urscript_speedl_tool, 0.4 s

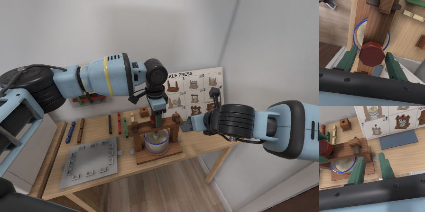R 136 363 350, -20 70 69, 96 0 27, 30. L -15 386 384, 0 100 0, -30 0 95, 60. Base. Camera 593, 0 64 77, 100 0 0

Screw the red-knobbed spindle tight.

speedl(in_tool([0.000, 0.000, 0.000, 0.00, 0.00, 0.00]), a=5) # right
rq_move(186) # right
speedl(in_tool([0.000, 0.000, 0.000, 0.00, 0.01, -1.93]), a=5) # left
rq_move(116) # left
set_base([0.000, 0.000, 0.000])
